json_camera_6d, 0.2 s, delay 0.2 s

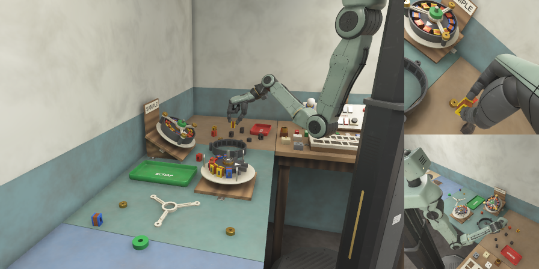R 162 -75 1463, -23 90 36, -95 -28 10, 9, tips 19 35 149, 21 72 151, 8 54 76, -14 51 67. Base. Camera 512, 0 -95 -32
{"arm": {"position": [0.162, -0.075, 1.463], "rotation": [-0.196, 0.323, -0.926, -0.954, -0.281, 0.104], "gripper": 0.009, "thumb": [0.019, 0.035, 0.149], "index": [0.021, 0.072, 0.151], "middle": [0.008, 0.054, 0.076], "ring": [-0.014, 0.051, 0.067]}, "base": [0.000, 0.000, 0.000]}

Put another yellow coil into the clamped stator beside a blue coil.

{"arm": {"position": [0.158, -0.056, 1.372], "rotation": [0.094, 0.320, -0.943, -0.969, -0.188, -0.160], "gripper": 0.000, "thumb": [0.020, 0.044, 0.147], "index": [0.023, 0.063, 0.148], "middle": [0.008, 0.054, 0.076], "ring": [-0.013, 0.051, 0.068]}, "base": [0.000, 0.000, 0.000]}
